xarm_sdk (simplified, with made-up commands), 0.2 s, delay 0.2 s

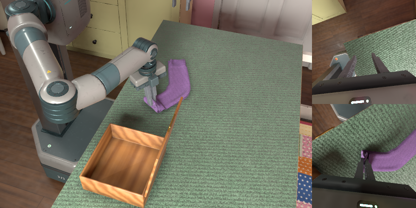R 535 -190 31, 6 8 -99, 57 82 10, 6. L 474 361 143, 0 0 -100, 99 -12 0, 60. Base. Camera 868 -1028 945, -25 65 -72, 94 35 0
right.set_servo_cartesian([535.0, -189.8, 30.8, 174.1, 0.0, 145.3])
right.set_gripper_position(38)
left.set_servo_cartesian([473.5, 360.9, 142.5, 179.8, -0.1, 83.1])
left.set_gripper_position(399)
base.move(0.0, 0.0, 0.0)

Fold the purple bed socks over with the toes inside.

right.set_servo_cartesian([551.3, -112.0, 97.7, 180.1, 0.1, 166.1])
right.set_gripper_position(32)
left.set_servo_cartesian([473.2, 361.7, 142.7, 179.7, -0.1, 83.1])
base.move(0.0, 0.1, 0.0)
